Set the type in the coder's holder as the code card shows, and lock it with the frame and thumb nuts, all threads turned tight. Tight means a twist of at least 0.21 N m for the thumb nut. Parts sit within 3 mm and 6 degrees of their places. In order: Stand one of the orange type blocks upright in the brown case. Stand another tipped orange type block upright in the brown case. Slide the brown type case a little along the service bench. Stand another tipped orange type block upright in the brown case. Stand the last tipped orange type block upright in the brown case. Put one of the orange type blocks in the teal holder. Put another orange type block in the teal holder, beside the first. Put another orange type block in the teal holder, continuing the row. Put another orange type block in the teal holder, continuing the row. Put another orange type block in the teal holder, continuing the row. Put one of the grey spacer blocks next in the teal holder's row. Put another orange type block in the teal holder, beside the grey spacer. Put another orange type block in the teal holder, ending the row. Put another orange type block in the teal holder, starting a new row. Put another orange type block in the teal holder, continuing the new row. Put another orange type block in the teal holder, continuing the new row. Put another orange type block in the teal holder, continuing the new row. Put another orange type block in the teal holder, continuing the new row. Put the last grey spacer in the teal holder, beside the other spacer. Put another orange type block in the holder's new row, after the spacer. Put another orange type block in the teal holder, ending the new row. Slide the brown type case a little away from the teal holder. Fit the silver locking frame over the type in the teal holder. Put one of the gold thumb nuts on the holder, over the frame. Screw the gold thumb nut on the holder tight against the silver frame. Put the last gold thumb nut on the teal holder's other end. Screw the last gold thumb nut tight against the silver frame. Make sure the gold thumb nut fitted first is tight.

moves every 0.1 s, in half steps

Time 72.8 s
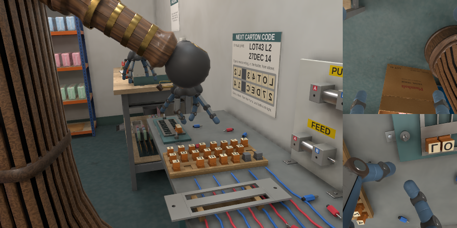C517 R514586507501600501562499578026t500477679i645500658m500523679r355500658e507518406 L447562651500600500593500463196t500610679i610500679m500390679r390500679e391406624

R552498378498432502500e517464393
R552500378498432502500e513458395
R552500378498432500500e507452396
R552500376498434500500e501450400
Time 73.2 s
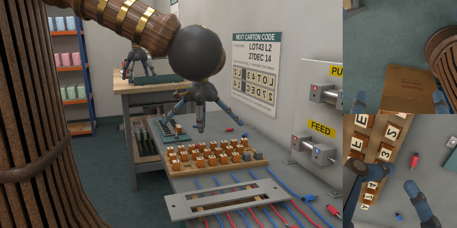C517 R526586481501600501514499599026t500477679i646500658m500523679r354500658e509509380 L447562651500600500593500463196t500610679i610500679m500390679r390500679e390407624

R552498376498434502500e497448404
R552500380498434502500e494448412
R548508388498438500500e488456421
R541518402498446500500e485466437
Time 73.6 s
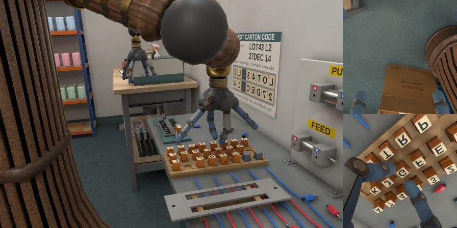C517 R537588455500600500466500594026t500477679i646500658m500523679r354500658e507498359 L447562651500600500593500463196t500610679i610500679m500390679r390500679e390407625

R525530437500466500500e490486467
R509536472500486500500
R502524492
hold
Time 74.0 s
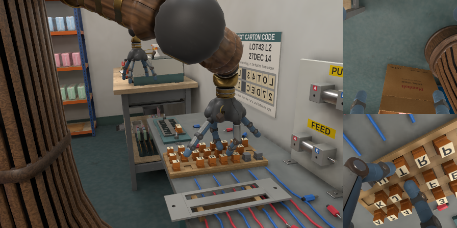C517 R540594450500600500456500590026t500477679i646500658m500523679r354500658e505498354 L447562651500600500593500463196t500610679i610500679m500390679r390500679e390407625

hold
hold
R496512498500500500500
R494526500
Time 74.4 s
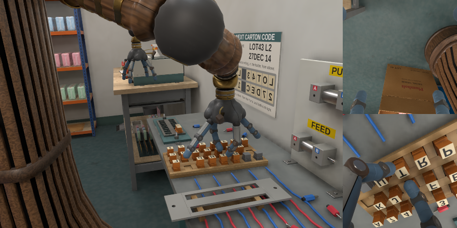C517 R539596450500600500456500590026t500477679i646500658m500523679r354500658e505498355 L447562651500600500593500463196t500610679i610500679m500390679r390500679e390407625

R494532502
R494528502t500503500m500498500
R496516500t500505500m500495500
Rt500505500
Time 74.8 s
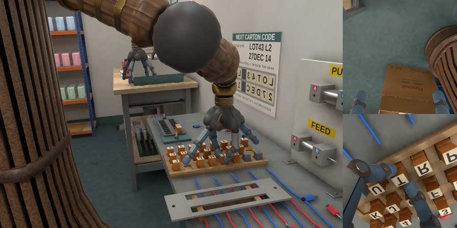C517 R539601450500600500456500590020t500480679i646500658m500520679r354500658e504501356 L447562651500600500593500463196t500610679i610500679m500390679r390500679e390407625

Rm500496500
Rt500503499m500497499
Rt500507496i496500503m500491495r504500504
Rt500512493i492500506m500485491r507500506
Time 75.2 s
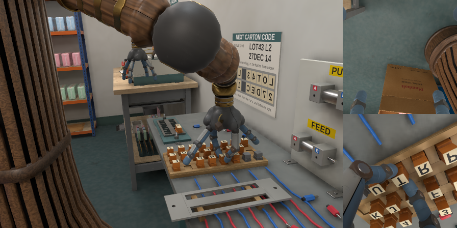C517 R539601450500600500456500590017t500482679i643500660m500518679r356500659e504501356 L447562651500600500593500463196t500610679i610500679m500390679r390500679e390407625

Rt500513493i492500506m500483490r508500506
R496496498i492500506r508500506
R496478498i492500506r508500506
R496456502i492500505r508500505
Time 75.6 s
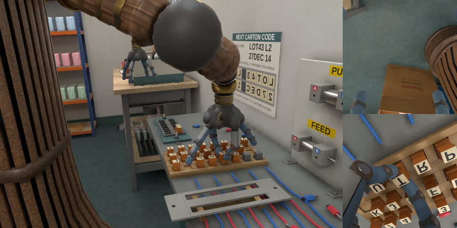C517 R539598450500600500456500590015t500483679i633500667m501518678r366500667e504501356 L447562651500600500593500463196t500610679i610500679m500390679r390500679e390407625

R489436519500510500500i492500505r508500505
R480430541500524500500i492500505m498483491r508500505e521484525
R466452576500540500500i493500504r508500505e525506555
R455478604500554500500i492500504m497483491r509500505e522532583
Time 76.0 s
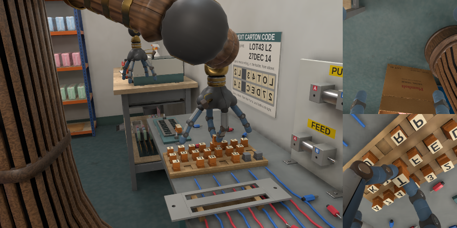C517 R533586463500600500478500597015t500483679i624500673m502518678r376500673e508499360 L446562651500600500593500463196t500610679i610500679m500390679r390500679e390407625

R448494616500560500500i493500504e517546601
R448498618500560500500i494500503r505500502e513546605
R448498616500560500500i495500503r504500502e507546608
R446498615500562500500e500544610
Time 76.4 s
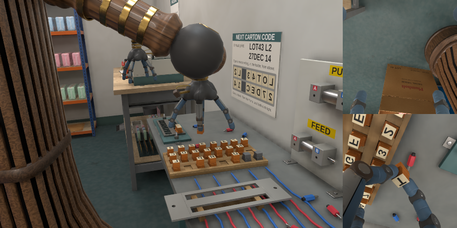C517 R522585489500600499525501597015t500483679i617500676m501518678r383500676e510509383 L447562651500600500593500463196t500610679i610500679m500390679r390500679e391407625

R446498615502562498500e494538612
R446498615502562498500e488534614
R448496616502562498500e484528615
R448498616502560498500e480524617
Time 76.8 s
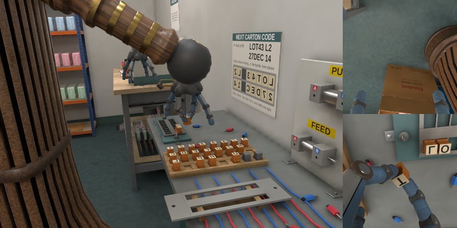C517 R511585515500600499567501574015t500483679i616500677m501518678r384500677e508516408 L447562651500600500593500463196t500610679i610500679m500390679r390500679e391407624

R448498616502560498500e476516617
R448502610502560500500e470512613
R460520588502548498500
R473544561502532498500
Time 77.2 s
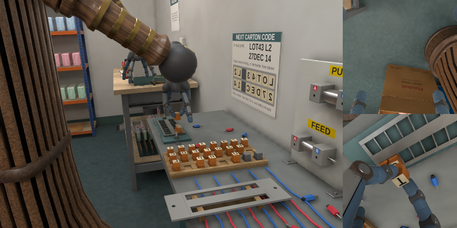C517 R501589537499600498591502542015t500483679i616500677m501518678r384500677e502519432 L447562651500600500593500463196t500610679i610500679m500390679r390500679e391406624

R487550527504516498500
R498542506
R500524496
R500508496m496484490r501500500
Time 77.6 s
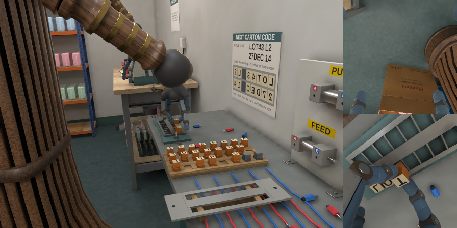C517 R500597540499600499592501538015t500483679i615500677m501518678r384500677e498523436 L447562651500600500593500463196t500610679i610500679m500390679r390500679e391406624

hold
hold
R498500498
R500504496
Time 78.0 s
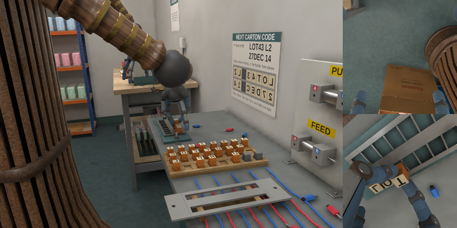C517 R500597540500600500592500539015t500483679i615500677m500518678r385500677e498523435 L446562651500600500593500463196t500610679i610500679m500390679r390500679e391407624

R500506496
R500508496
R500510496
R498510496
